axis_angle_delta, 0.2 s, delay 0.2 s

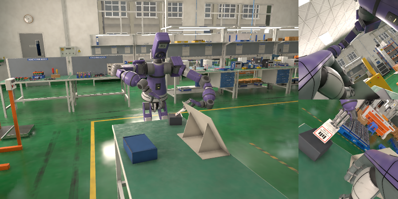R 489 -143 200, 9 -1 -100, 14 99 0, 31, tips 15 24 124, 21 70 125, 4 70 125, -13 70 122. L 378 153 145, -18 -80 -58, 13 56 -82, 0, tips 15 -38 124, 21 -49 125, 4 -52 125, -12 -48 121. Base. Camera 2123 -580 691, -94 22 -24, 23 97 -2

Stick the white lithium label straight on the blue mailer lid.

right position: 0.0 0.0 -0.1; gripper: 3.1; thumb: 0.0 0.0 0.0; index: 0.0 0.0 0.0; middle: 0.0 0.0 0.0
left position: 0.2 0.8 4.3; rotation: -0.63 0.74 -0.25 0.2; thumb: 0.1 -0.8 -0.2; index: 0.0 0.2 -0.1; middle: 0.0 0.3 -0.1; ring: 0.0 0.0 0.0
base: 0.0 0.0 0.0
